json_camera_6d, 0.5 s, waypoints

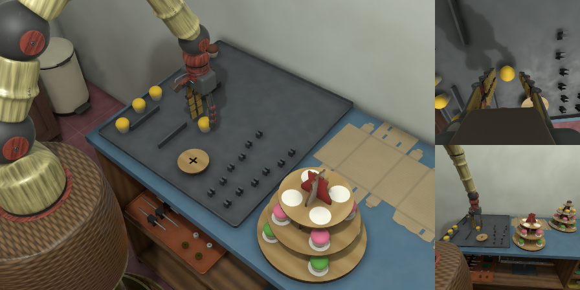R -40 -87 1486, 7 67 74, 68 50 -53, 58. Base. Camera 1899, -7 -67 -74
{"arm": {"position": [-0.040, -0.087, 1.486], "rotation": [0.725, -0.544, 0.423, 0.685, 0.505, -0.525], "gripper": 0.058}, "base": [0.000, 0.000, 0.000]}

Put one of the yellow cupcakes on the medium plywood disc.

{"arm": {"position": [-0.038, -0.072, 1.503], "rotation": [0.725, -0.541, 0.426, 0.685, 0.509, -0.521], "gripper": 0.058}, "base": [0.000, 0.000, 0.000]}
